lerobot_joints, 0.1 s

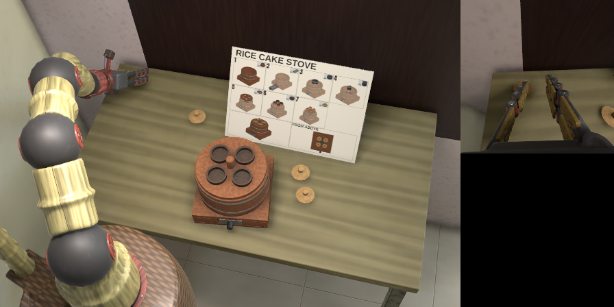R joints -46 51 46 49 -102 31 -58, 701 486 872, 75 5 -66, 20 -97 15, 38. Torso joints 381. Base. Camera -142 -547 2368, 41 34 -85, 53 -84 -8
{"j1.pos": -45.6, "j2.pos": 51.5, "j3.pos": 46.1, "j4.pos": 48.8, "j5.pos": -101.6, "j6.pos": 30.9, "j7.pos": -57.6, "grip.pos": 29, "t1.pos": 381.4, "forward.pos": 0.0, "left.pos": 0.0, "turn_left.pos": 0.0}

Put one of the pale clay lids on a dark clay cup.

{"j1.pos": -45.6, "j2.pos": 56.3, "j3.pos": 42.8, "j4.pos": 45.3, "j5.pos": -101.9, "j6.pos": 28.8, "j7.pos": -59.9, "grip.pos": 29, "t1.pos": 381.4, "forward.pos": 0.1, "left.pos": 0.1, "turn_left.pos": 0.0}
